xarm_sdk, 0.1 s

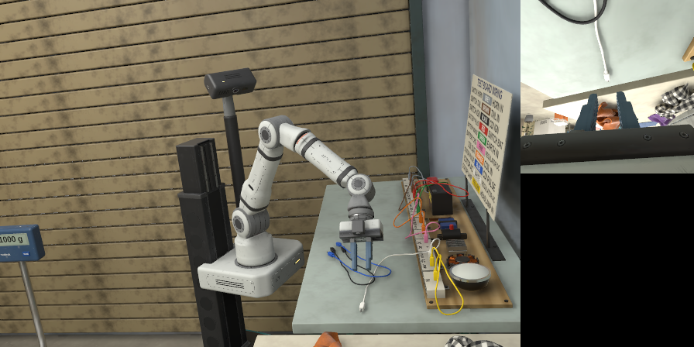R 622 -328 910, 19 -64 -75, 98 20 8, 26. Base. Camera 1146 -1566 1534, -53 81 -25, 85 51 -12
arm.set_servo_cartesian([621.7, -327.7, 910.1, 174.1, 41.3, 97.8])
arm.set_gripper_position(200)
base.move(0.0, 0.0, 0.0)

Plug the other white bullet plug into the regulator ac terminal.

arm.set_servo_cartesian([622.8, -336.6, 878.1, 179.3, 45.4, 105.3])
base.move(0.2, 0.0, 0.0)
